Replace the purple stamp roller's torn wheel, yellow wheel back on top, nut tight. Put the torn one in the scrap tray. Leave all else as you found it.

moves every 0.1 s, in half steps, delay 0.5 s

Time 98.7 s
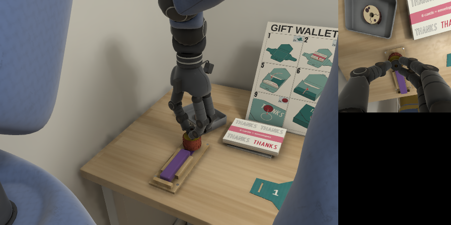C532 R503618420500600500561500420017t500481676i515520677m485520678e561482336

R500500497500598500500
R500500497501598499500e526532510
R500500497499600499500
R497500497499600499500i500492498m500491496e519532512
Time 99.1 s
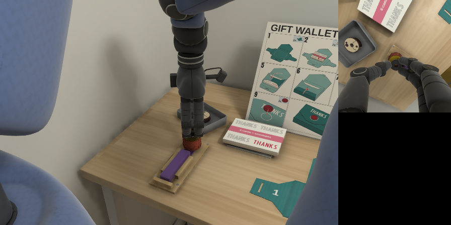C532 R504618420500600500490500401017t500481676i515520677m485520678e569490339

R497502497499598499500
R497500497499598499500e519530512
R497500497500600500500
R496500496500600500500e517528511
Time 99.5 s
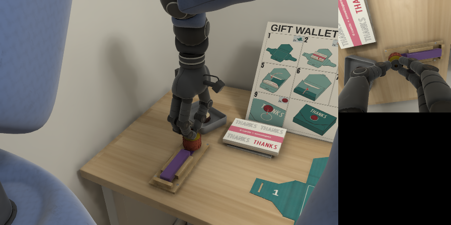C532 R505618419499600500425500433017t500481676i515520677m485520678e575496341

R496500496499598499500
R493500496499598499500
R493500496500598500500e513530512
R494500497500596500500e507518507
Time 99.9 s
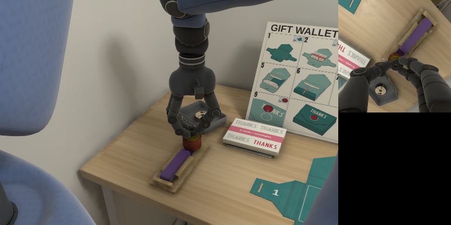C532 R505618419500600500400500501017t500481676i515520678m485520677e579502343

R493500499500582497500e486480495
R493500499500562497500t500507497i500495498m500494498e471452484
R494500500500532500500t500502500i500499500m500498500e478462485
R499500499500506500500t500499500i500501500m500501500
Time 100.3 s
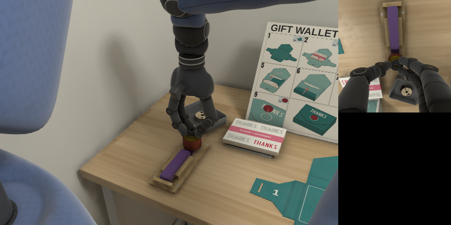C532 R504618418500600500427500568017t500481676i515519678m485520677e582508345

R500500500500492500500t500497500i500502500m500502500
R499500501500482500500t500497500i500503500m500503500
R499500501500462500500t500495500i500505500m500505500
R499498501500440500500t500493500i500505500m500506500
